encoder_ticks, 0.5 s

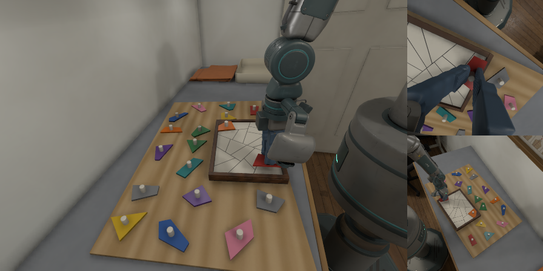R joints -37 26 137 6 17 -5, 318 228 76, -1 3 -100, -59 80 3, 12. Torso joints 174. Base. Camera 222 606 428, 52 -62 -59, -80 -59 -8
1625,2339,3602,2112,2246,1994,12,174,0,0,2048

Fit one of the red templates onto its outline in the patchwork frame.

1624,2372,3602,2136,2213,1971,9,174,0,0,2048
